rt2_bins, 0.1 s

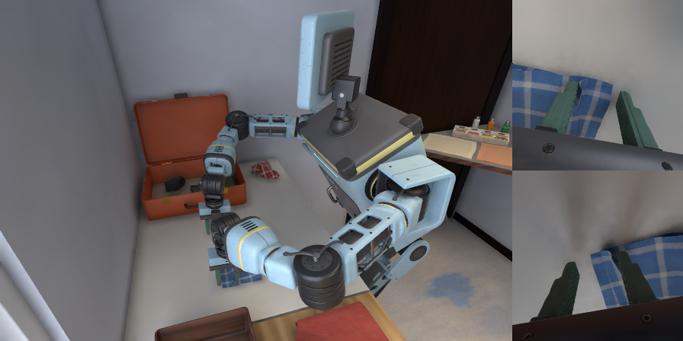R 543 -115 28, 7 0 -100, -100 1 -7, 44. L 538 124 27, 7 0 -100, 100 0 7, 44. Base. Camera 583 745 773, -20 -84 -50, -97 26 -3

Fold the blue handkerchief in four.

0 126 128 128 128 128 128 152 126 128 128 128 128 128 152 128 128 128
